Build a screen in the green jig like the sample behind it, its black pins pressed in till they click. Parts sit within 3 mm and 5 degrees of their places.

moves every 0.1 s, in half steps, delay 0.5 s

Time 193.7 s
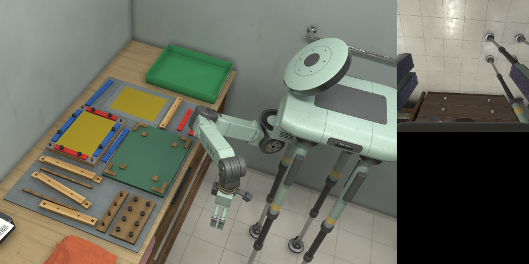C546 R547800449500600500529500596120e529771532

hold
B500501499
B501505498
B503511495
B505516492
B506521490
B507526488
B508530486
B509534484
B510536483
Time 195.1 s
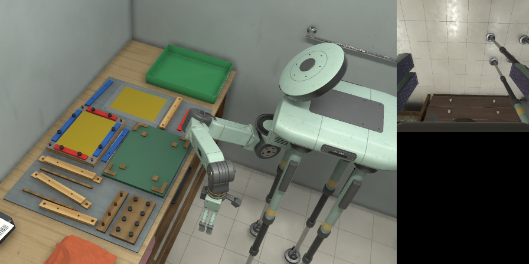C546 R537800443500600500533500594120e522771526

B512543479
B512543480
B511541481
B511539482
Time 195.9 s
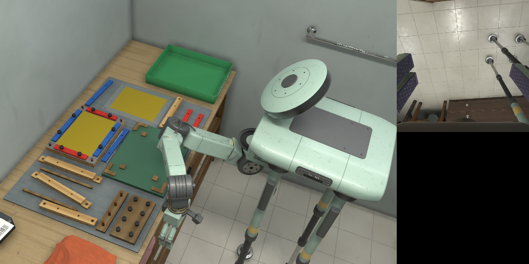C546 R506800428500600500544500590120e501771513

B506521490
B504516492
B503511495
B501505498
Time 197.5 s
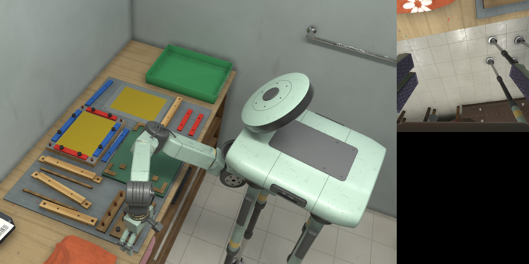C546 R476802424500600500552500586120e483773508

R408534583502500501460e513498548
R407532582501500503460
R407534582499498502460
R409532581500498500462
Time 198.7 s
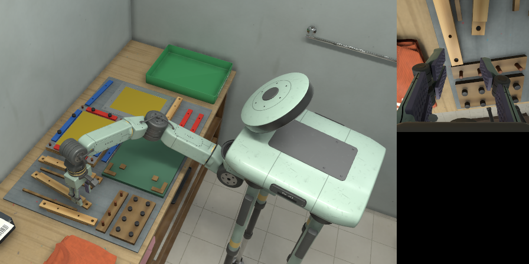C546 R418822477501600500550500587044e482787535

R461512531
R483504511
hold
hold
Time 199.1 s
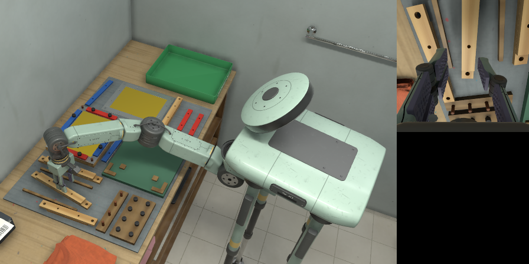C546 R399830494501600499549500587042e479790528

hold
hold
hold
R499500497
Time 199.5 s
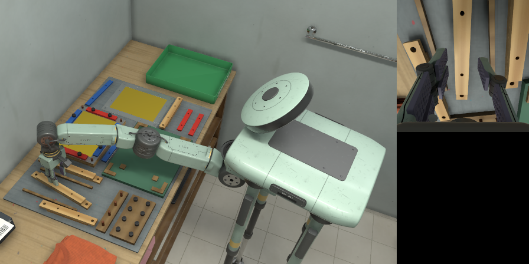C546 R390833503501600499549500587042e476792517

hold
hold
hold
R500526500
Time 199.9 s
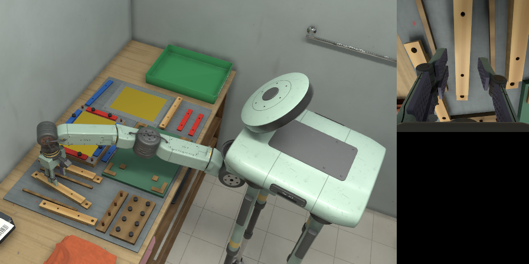C546 R390833502500600500549500587042e477792518

R500554500
R499572502
R499568502
R500556500
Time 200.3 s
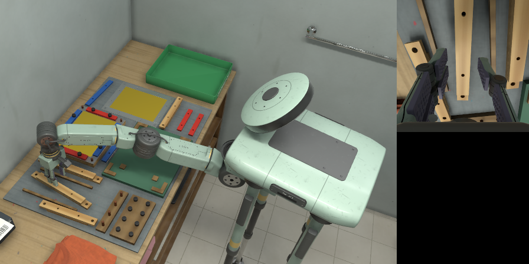C546 R390833502500600500549500587042e477792517

R500536500
R500518500
hold
R500500500
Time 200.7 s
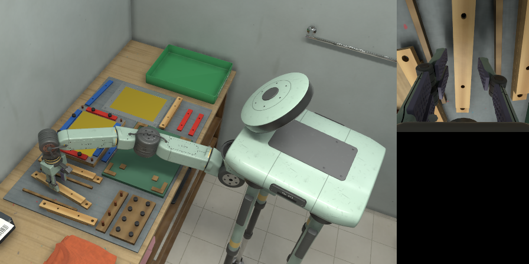C546 R390844502500600500549500587042e476797522

R501498498500500500476
hold
R500500500
hold
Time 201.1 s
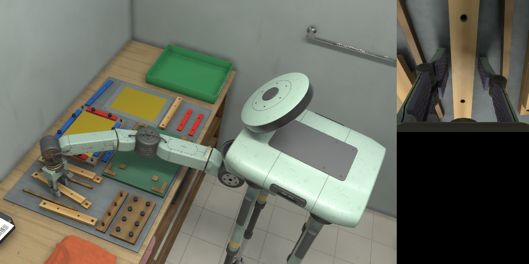C546 R390851502500600500549500587042e476801526

hold
hold
hold
hold
hold
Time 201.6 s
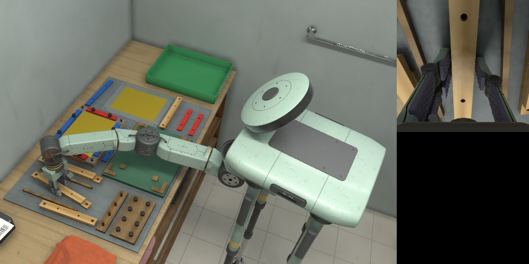C546 R390851502500600500549500587030e476801526

hold
hold
hold
R499502502
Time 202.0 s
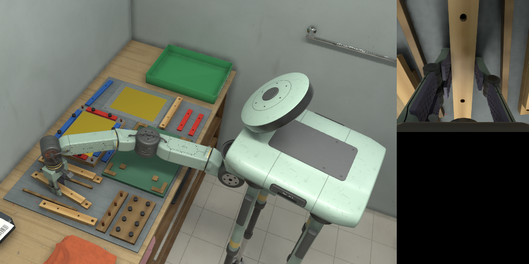C546 R390851502500600500549500587030e476801526

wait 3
R502470501
R505440503500502500500
R531424510500512500500
R563430522500522500500
R591454537500530500500
R607482541498536499500
R618496543499542497500
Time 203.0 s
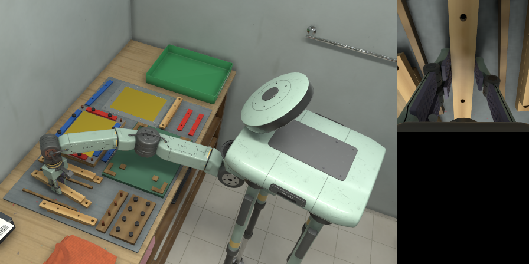C546 R390847503500600500550500587030e476800525

R621498544497546496500
R621498544497548496500e588476599
R621500544499550497500e595470589
R621500544499552497500e596476579
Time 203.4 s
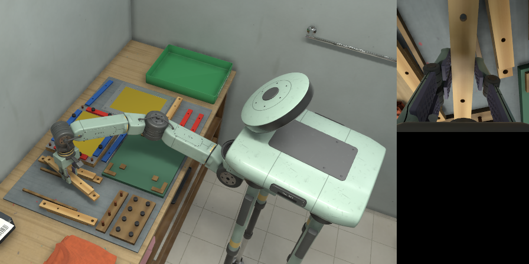C546 R404835508499600501564500577030e483793542

R620502543499552497500
R619502545499552497500
R620500543499552497500
R620498543497550496500
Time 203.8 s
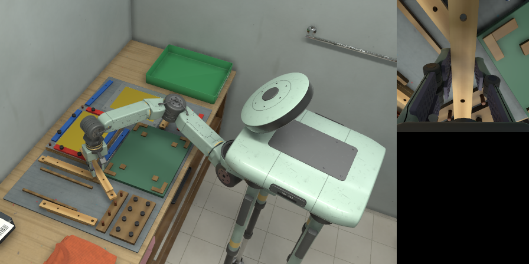C546 R430835517499600500586501551030e500790567

R620500543499548497500
R621500544499546497500
R620500543499542497500
R618504543499536497500
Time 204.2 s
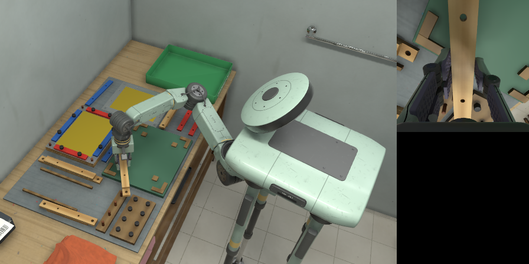C546 R455835526499600501599501516030e521786582

R614512541499530497500
R582530528499516497500
R543546516
R515538506
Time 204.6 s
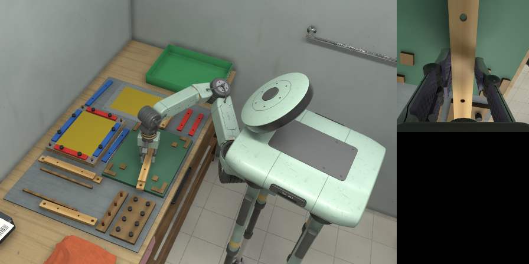C546 R480835536499600500598501482030e547784591

hold
R502500501
hold
hold
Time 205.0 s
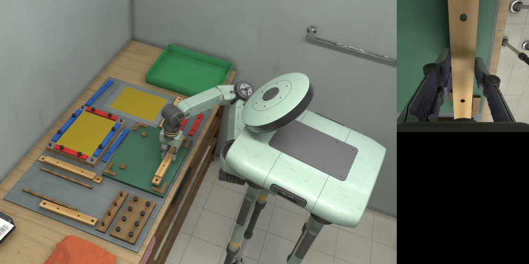C546 R500839543500600500594500465030e573788594

hold
R500498500498502492500
R497496501496502482500
R496496503494500477500
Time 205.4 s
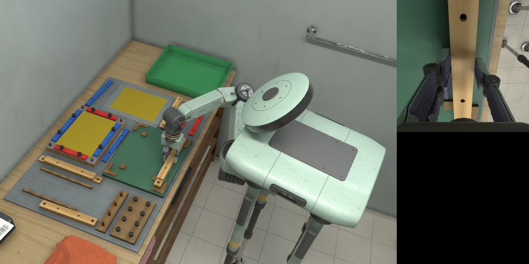C546 R501843543500600500594500465030e575790594

R497498501495500479500
R498504499498500487500
R500510500
R500508500
R499504497499502502500
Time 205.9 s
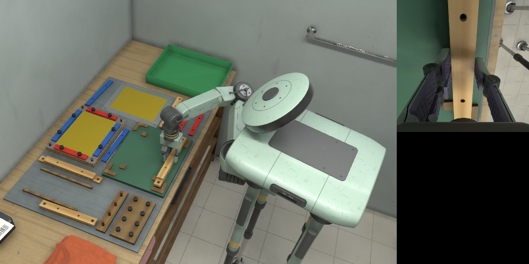C546 R501842543506600498593493464030e572789594

R499504497496500503500
R500506500495500502500
R499504502
R499500502499500502500
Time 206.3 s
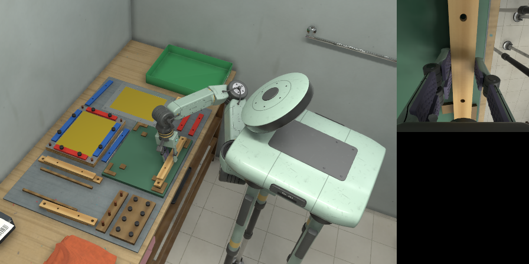C546 R501843544517598496592483465030e567788594

R500500500504500509500
R503502499507500517500
R505504498509500521500
R505504498508500520500
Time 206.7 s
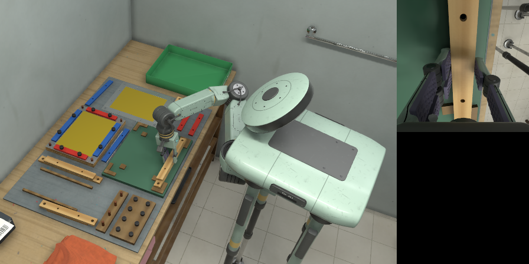C546 R501845543516599494592483465030e568790595

R504508500504500514500
R502508501
R501506498
hold
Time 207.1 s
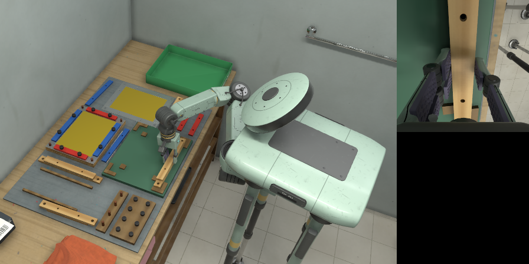C546 R501845543509599496593490465030e571791595

hold
R500500500
hold
hold
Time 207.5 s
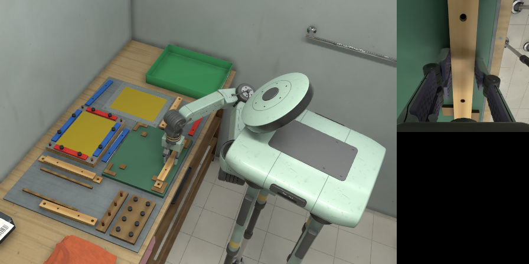C546 R502846543499600500594501465030e577792594

hold
R500500500500500500510
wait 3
R500490500
R498464499
R486442497500506500500
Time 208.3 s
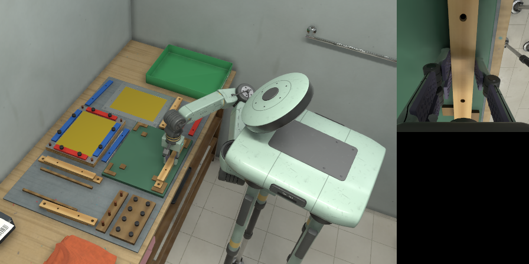C546 R502846543499600500594500465030e576792594

R454438493500516500500
R418446488500528500503
R395472485498538499500
R385492486500546500500e389472484
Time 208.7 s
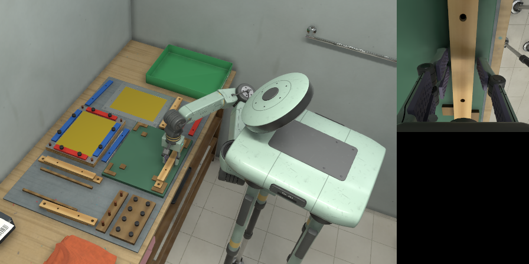C546 R502846543499600500594501465040e577792594

R380500486500550500500e381496484
R381502484500552500500e388496476
R380502483501556503500e390508473
R380502483503558504500e393516468
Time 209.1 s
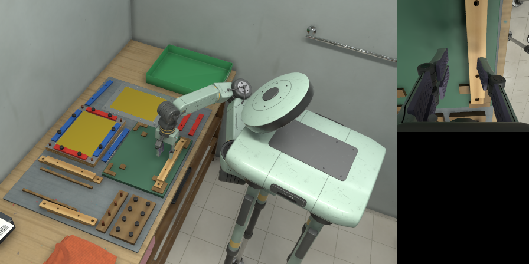C546 R492833542499600500589501454040e567783593

R380504486502558501500e400508458
R379504485502560501500e405500449
R381504484501558503500e410498443
R379504485501558503500
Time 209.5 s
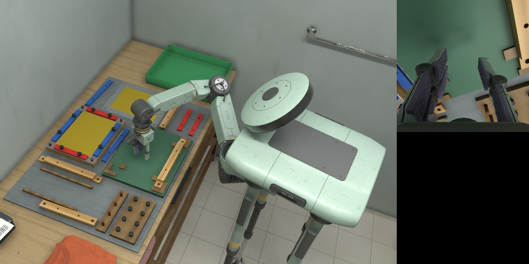C546 R468832539501600499567499426043e542779588

R380504486501554503500
R379502485501552503500
R380504486501548503500
R388504488504542502500
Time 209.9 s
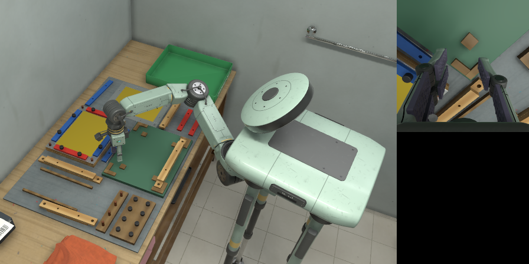C546 R442832535501600500531500405043e520780579

R399504489504532502500
R423504491503522504500
R459504496501512503500
R487504502
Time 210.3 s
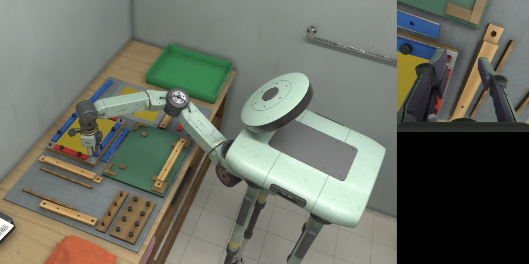C546 R416832532501600499490499400043e500782563

hold
hold
R500528500
R500554500
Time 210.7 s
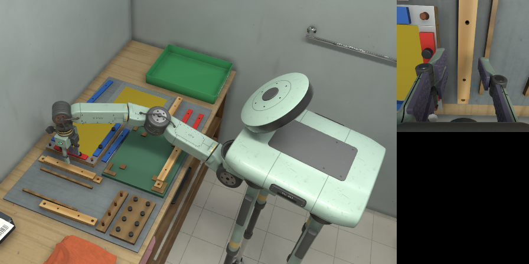C546 R396833529501600500467500406043e484787540

R499570502
R499570502
R500556500
R500538500
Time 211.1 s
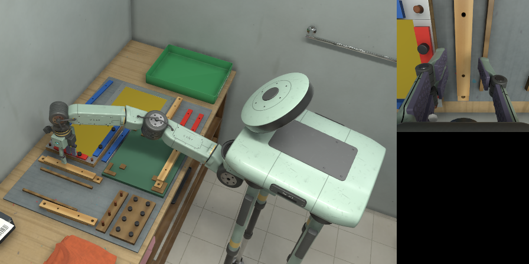C546 R394833529500600500465500406043e483788537

R500518500
hold
hold
R500500500502500501475
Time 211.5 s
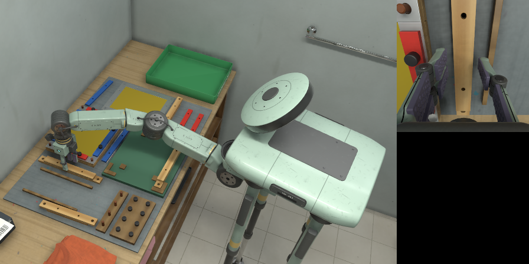C546 R394846529500600500465500406043e483793542

hold
hold
hold
hold
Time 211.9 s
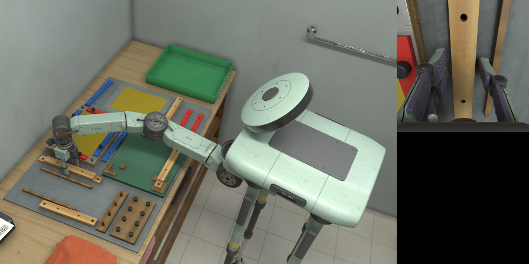C546 R394851529500600500465500406043e483795543

hold
hold
hold
hold
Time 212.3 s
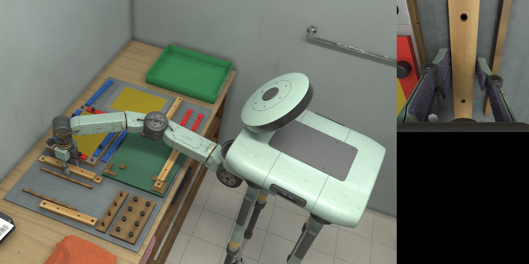C546 R394851529500600501465501406031e483795544

hold
R500470500
R505440503498496499500
R526426514499478502500
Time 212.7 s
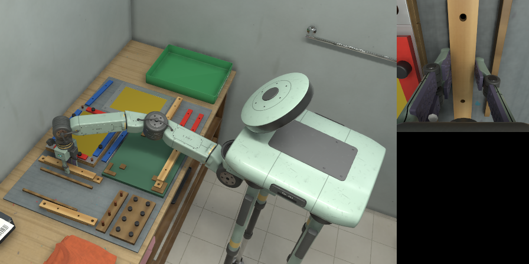C546 R394851529500600501465501406030e483795544

R550432529500460500500
R568456538500446500500
R578480541498438499500
R578496544499436497500
